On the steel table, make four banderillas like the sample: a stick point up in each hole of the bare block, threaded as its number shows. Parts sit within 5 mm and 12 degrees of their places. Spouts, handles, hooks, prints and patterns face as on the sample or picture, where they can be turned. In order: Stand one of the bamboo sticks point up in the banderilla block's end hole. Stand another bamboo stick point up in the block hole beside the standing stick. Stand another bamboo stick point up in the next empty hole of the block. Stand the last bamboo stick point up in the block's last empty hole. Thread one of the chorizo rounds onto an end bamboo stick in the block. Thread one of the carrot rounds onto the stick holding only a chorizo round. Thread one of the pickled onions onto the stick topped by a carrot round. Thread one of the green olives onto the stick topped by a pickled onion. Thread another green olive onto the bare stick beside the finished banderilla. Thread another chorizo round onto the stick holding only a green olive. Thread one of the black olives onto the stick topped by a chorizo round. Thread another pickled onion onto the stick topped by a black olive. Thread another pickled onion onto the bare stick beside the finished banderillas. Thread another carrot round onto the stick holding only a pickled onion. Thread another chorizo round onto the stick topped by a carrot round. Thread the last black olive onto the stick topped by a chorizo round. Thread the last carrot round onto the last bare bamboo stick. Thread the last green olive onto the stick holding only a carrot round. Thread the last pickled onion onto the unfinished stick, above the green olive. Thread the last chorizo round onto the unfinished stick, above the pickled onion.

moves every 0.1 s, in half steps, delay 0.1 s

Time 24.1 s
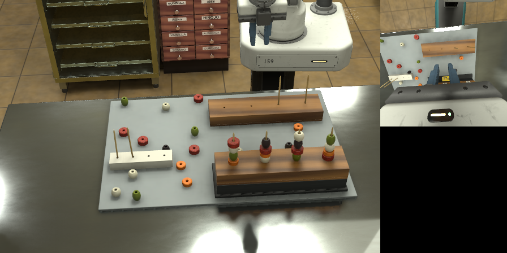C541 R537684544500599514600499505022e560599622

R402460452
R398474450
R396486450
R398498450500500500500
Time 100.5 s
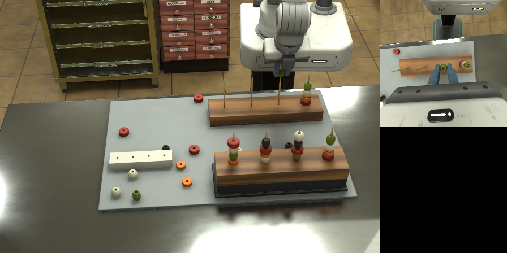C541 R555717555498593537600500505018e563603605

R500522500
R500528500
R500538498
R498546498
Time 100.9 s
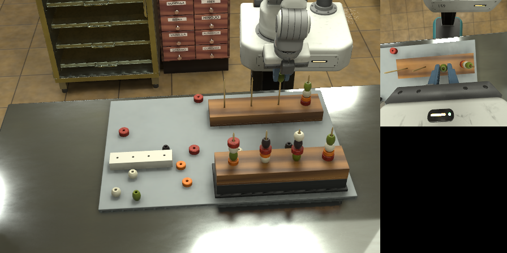C541 R555721555498593537600500505018e562605602

R500554500
R500558500
R500560500
R500556500
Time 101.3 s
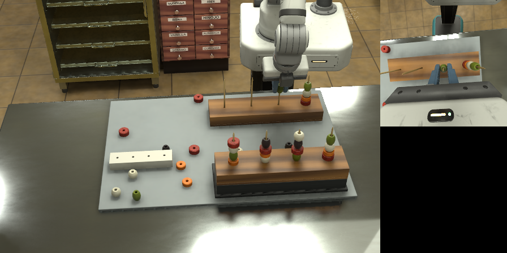C541 R555731554498593537600500505018e562608596

R500546500
R500536500
R500526500
R500518500
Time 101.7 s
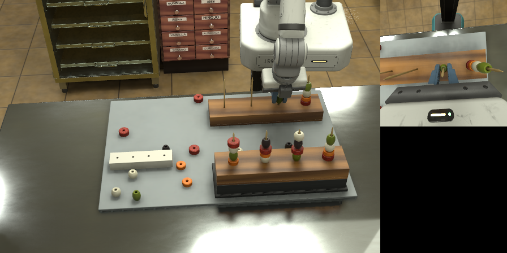C541 R555739554498593537600500505018e561611590

R500510502
hold
hold
R500502500
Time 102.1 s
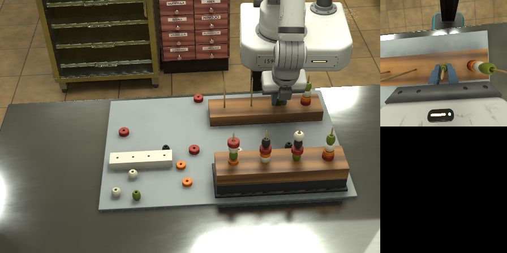C541 R555741554498593537600500505017e561612588

R500500500
hold
hold
hold
R500500500500500500511
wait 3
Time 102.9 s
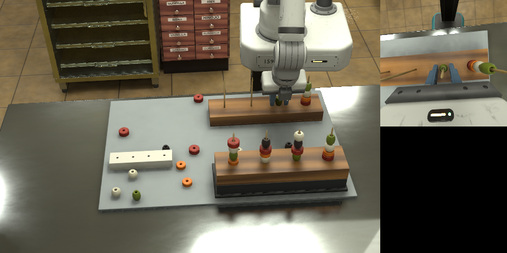C541 R555741554498593537600500505029e561612588

R500496500
R500486500
R500470500
R498450500
R496428498
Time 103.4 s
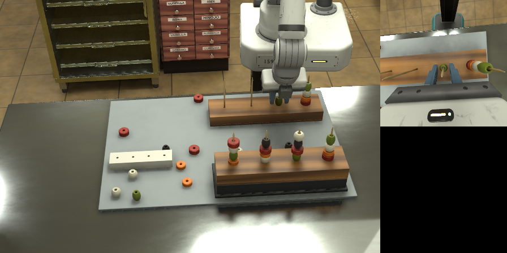C541 R555738554498593537600500505029e561611590

R492406496500498500500
R484394490
R472390484500496500500
R454398472500494500500
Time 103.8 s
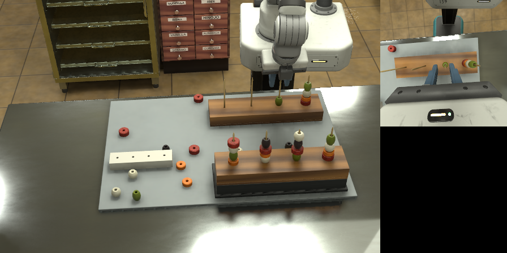C541 R554721553498593537600500506029e562605601

R436416458500494500500
R418444448502494500508
R406480440502494500500
R400512436500492502500
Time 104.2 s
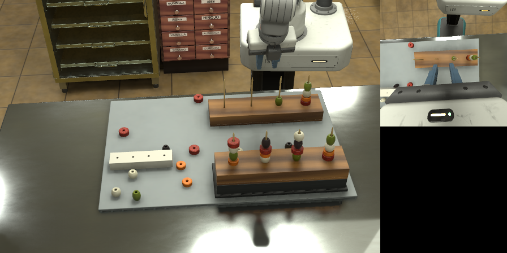C541 R542704546497593536600500510029e559604604

R402536438500492502500
R408552440
R412566444500494500500
R416574446500492500500
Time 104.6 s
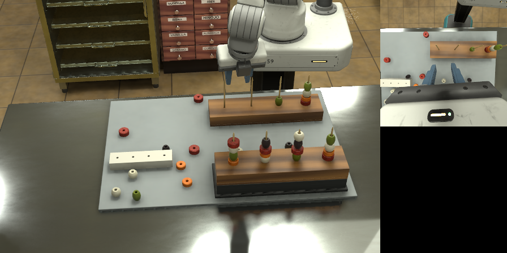C541 R523708534495593537599500514037e550612591

R420580450
R426586452498494502500
R432590456498494502500
R444586464498492502500
